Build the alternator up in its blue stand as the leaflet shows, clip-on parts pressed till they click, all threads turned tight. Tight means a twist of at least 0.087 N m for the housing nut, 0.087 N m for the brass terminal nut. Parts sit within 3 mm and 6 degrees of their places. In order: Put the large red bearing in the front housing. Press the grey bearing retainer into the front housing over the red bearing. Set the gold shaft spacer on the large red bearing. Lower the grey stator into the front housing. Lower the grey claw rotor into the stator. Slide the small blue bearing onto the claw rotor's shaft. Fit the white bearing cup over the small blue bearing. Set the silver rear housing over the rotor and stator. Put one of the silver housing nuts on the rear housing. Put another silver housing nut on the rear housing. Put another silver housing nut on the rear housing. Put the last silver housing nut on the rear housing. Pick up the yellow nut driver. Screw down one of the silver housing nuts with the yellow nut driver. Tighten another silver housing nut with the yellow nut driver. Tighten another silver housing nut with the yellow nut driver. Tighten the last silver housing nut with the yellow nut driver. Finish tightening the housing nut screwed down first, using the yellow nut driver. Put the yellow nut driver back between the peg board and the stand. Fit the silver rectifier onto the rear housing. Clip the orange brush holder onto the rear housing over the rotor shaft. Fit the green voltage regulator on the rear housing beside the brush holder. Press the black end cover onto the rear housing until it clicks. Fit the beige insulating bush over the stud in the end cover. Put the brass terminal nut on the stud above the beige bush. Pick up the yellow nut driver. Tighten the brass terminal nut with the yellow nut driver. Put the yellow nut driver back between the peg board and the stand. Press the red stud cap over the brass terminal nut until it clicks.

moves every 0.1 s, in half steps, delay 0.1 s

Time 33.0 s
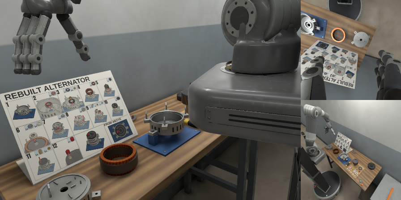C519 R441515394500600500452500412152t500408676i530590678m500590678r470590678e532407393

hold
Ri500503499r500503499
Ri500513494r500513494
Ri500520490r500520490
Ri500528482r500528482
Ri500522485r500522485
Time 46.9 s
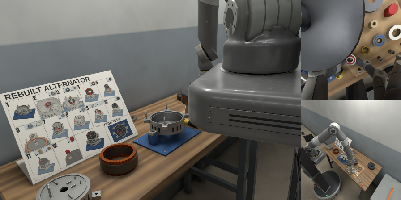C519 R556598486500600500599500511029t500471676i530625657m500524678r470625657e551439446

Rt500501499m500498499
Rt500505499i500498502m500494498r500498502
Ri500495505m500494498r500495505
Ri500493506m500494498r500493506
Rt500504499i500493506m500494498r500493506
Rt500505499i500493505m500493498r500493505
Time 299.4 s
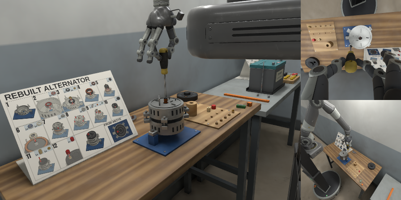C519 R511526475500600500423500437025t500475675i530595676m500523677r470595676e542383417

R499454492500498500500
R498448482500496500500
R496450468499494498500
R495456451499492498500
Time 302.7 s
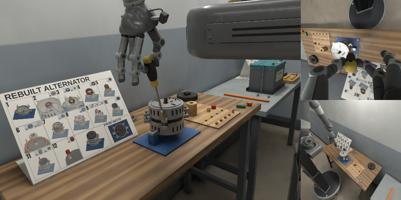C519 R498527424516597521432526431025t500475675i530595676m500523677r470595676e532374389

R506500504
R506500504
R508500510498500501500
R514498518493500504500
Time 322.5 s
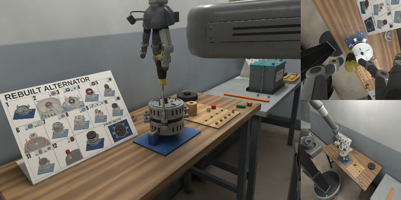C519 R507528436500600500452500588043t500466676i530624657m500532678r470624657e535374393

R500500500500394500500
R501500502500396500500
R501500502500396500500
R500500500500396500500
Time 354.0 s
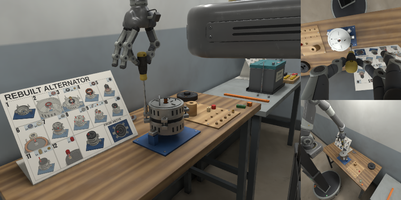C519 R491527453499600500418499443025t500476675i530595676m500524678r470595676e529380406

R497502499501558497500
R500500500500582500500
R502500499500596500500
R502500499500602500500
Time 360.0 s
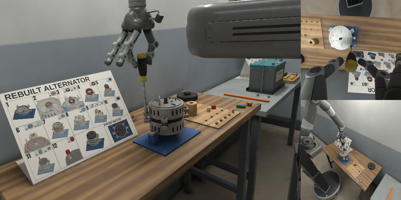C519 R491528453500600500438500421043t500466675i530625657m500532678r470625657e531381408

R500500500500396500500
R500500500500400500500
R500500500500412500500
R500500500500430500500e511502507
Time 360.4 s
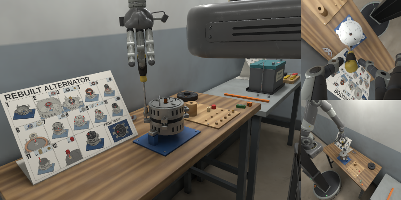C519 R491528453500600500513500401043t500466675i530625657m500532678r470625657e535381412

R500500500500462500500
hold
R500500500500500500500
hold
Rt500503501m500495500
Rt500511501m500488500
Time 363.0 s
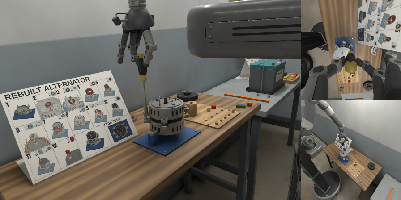C519 R491528453500600500454500589025t500474675i530599675m500523677r470597675e519381398

R500500500499600498500
R502500499499600498500
R500500500500602500500
R499500498500602500500
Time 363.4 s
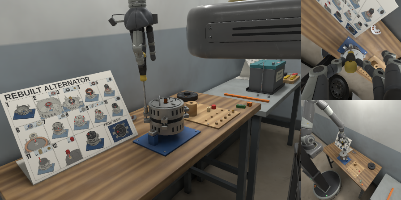C519 R491528453500600500521500598025t500474675i530598676m500523677r470595676e514382395

R499498498500602500500
R500498500500600500500
R500500500500600500500
R500500500500600500500
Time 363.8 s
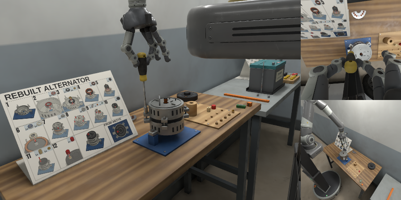C519 R491528453500600500585500553025t500474675i530598676m500523677r470595676e508384390

R499500498500602500500
R500500500500602500500
R500500500500602500500
R498500501500602500500
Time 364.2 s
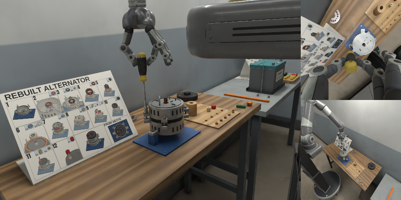C519 R491528453500600500594500466025t500474675i530598676m500523677r470595676e497390382

R498498501500598500500
R500498500500584500500
R500500500500566500500
R501500502502538499500
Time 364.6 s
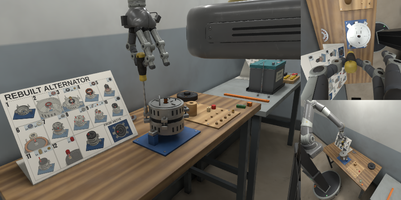C519 R490528453500600499554499416025t500474675i530598676m500523677r470595676e488397376

hold
R502500499501500502500
hold
hold
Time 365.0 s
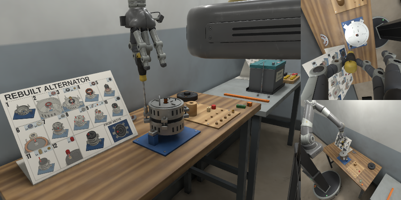C519 R491528453500600500549500413025t500474675i530598676m500523677r470595676e488397376

R500498500500518500500
R500498500500534500500
R498500501500526500500
hold
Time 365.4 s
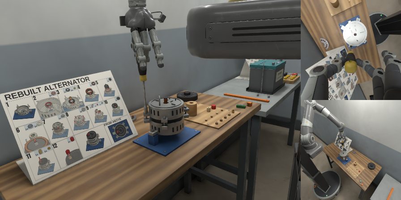C519 R490528453500600500535500406025t500474675i530598676m500523677r470595676e486399375

hold
hold
R500500500502498499500t500517494m500474489
Rt500499500m500499500
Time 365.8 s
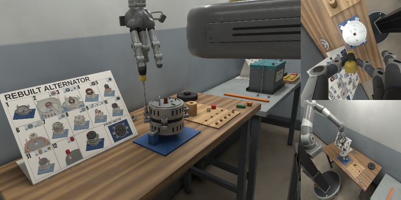C519 R490528453500600500534500406025t500474675i530598676m500523677r470595676e485399374

R502498499500496500500t500498500m500501500
R503498501500488500500t500497500m500502500
R501500502501466502500t500497500m500503500
R500500500501440502500t500494500i500508496m500506500r500508496
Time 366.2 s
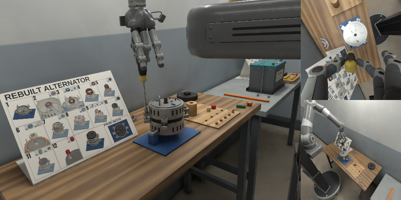C519 R491528453500600500542500409031t500471676i530598676m500525678r470595676e486399374

R499498498500416500500i500516491m500506500r500517491
R500498500500402500500i500520487r500517490
R500500500500396500500i500515489r500515490
R500500500500394500500i500509492
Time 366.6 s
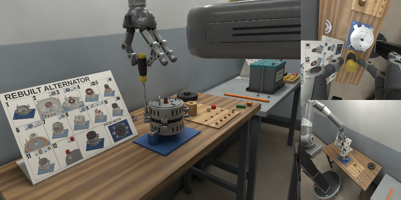C519 R491528453500600500594500465042t500466676i530615665m500531678r470611668e496390382

R500498500500394500500i500509492r500508494
R500498500500396500500i500508493r500507494
R500500500500396500500r500505496
R500500500498394501500i500507494r500505496
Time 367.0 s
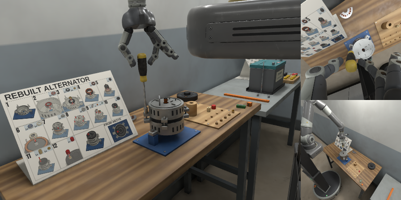C519 R490528453500600500589500545043t500466676i530619662m500532678r470616664e506385388

R500500500498394501500i500503497r500506495
R500498500500396500500i500505496r500505496
R502500499500396500500i500504496r500505496
R502500499500396500500i500505496r500505496
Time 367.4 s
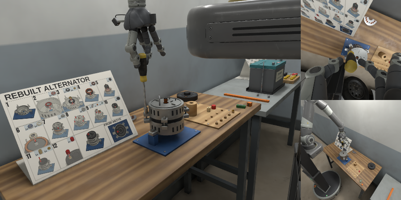C519 R490528453500600500536500593043t500466676i530620661m500532678r470620661e511383393

R500500500498396501500i500505496
R500498500498396501500
R500500500500394500500i500501499
R500500500500394500500i500501499
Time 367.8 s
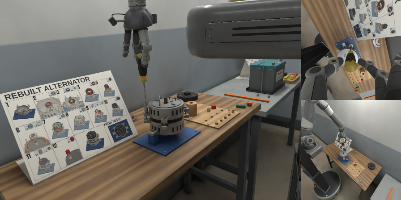C519 R491528453500600500456500590043t500466676i530624658m500532678r470624657e518381398

R500500500500396500500
R500500500500396500500
R502500499498396501500
R500500500498396501500
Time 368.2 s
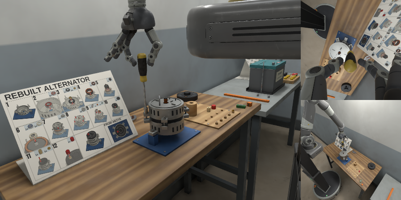C519 R490528453500600500404500528043t500466676i530623658m500532678r470625657e523381401

R501500502500394500500
R500500500500394500500
R500500500500396500500
R500500500500396500500
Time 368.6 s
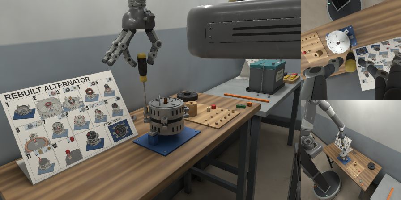C519 R490528453500600500414500448043t500466676i530623658m500532678r470625657e528380406

R500500500500396500500
R500500500500396500500
R500500500500394500500
R500500500500398500500
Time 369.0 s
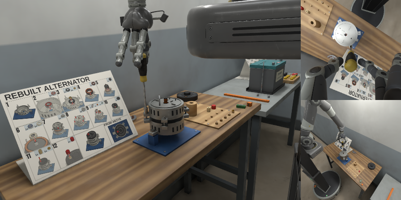C519 R490528453500600500480500402043t500466676i530623658m500532678r470625657e533381409

R500500500500412500500
R500500500500430500500
R500500500498460501500
hold
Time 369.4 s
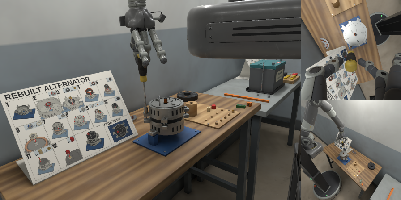C519 R491528453500600500541500409043t500466676i530623658m500532678r470625657e537381413

hold
hold
Rt500508500m500492500
R500500500500504500500t500511500m500489500
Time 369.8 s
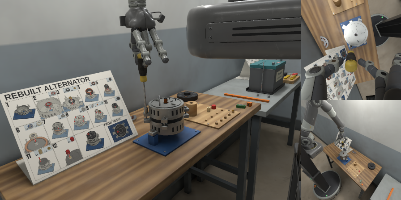C519 R490528453500600500543500410043t500466676i530623658m500531678r470625657e538382413

R500500500500506500500t500511500m500489500
R500500500502510499500t500507498i500500499m500489497r500498502
R500500500502532499500t500518493i500497502m500471487r500495504
R500500500500558500500t500529486i500494505m500456475r500493506
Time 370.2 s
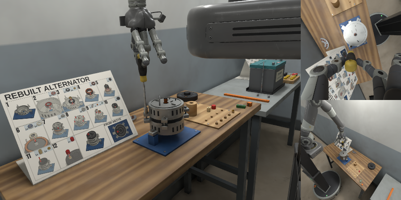C519 R491528453500600500535500406028t500473676i530622660m500524678r470624658e538381413

R500498500500580500500t500530486i500493505m500454474r500493506
R500498500500594500500t500532485i500494504m500453473r500492506
R500498500500600500500i500496503r500492506
R500498500500602500500i500499500r500492506
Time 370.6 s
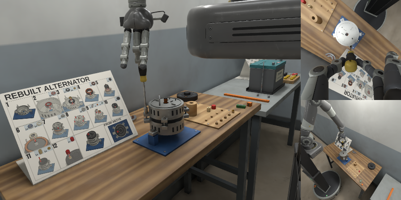C519 R491528453500600500471500404025t500475675i530608670m500523677r470615665e534381410

R500498500500602500500r500492505
R500498500500602500500
R499498498500602500500e474498477
R499498498500600500500i500504497r500495503
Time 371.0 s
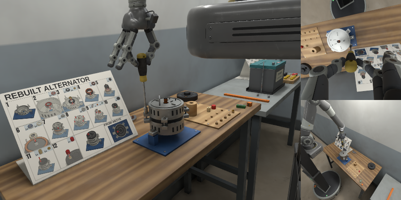C519 R490528453500600500411499455025t500475675i530603673m500523677r470605671e530381407

R500498500499600498500r500494503
R502498499499602498500
R502498499500602500500
R502498499500602500500r500497501
